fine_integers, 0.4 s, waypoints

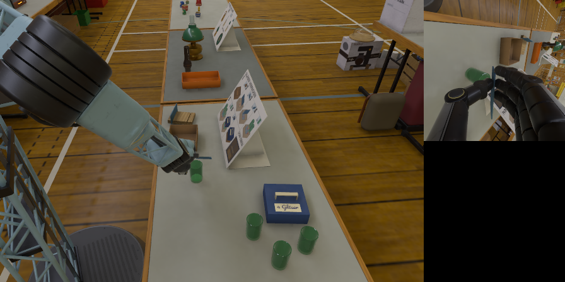R 495 -121 158, 37 64 -67, 33 59 74, 0, tips 0 -13 174, 30 8 178, 0 9 178, -30 8 177. Base. Camera 208 -919 893, 35 70 -62, 89 -46 -1
49479,-12073,15840,6908,26077,11488,0,0,-1259,17411,3034,836,17778,0,876,17766,-3035,843,17740,0,0,0

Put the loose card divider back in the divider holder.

48857,-13052,19912,7645,29065,5310,0,0,-180,16962,3034,303,17526,0,244,17542,-3034,240,17531,20,0,-1
